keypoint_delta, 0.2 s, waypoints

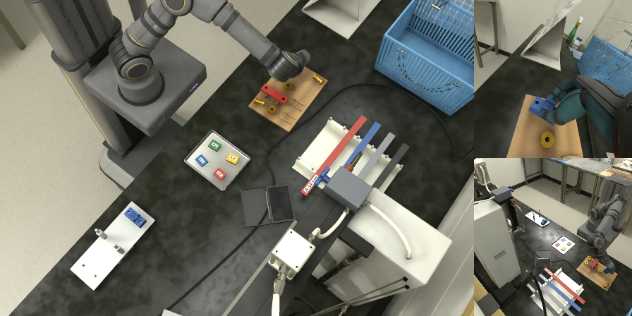R 169 1194 779, -18 94 29, 85 0 53, 20, tips 12 22 104, 18 54 105, 3 56 105. Base. Camera 1222, 0 93 37, 100 0 0

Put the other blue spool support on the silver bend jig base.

R468453463524500519503500495t501510498i500494498m500497499
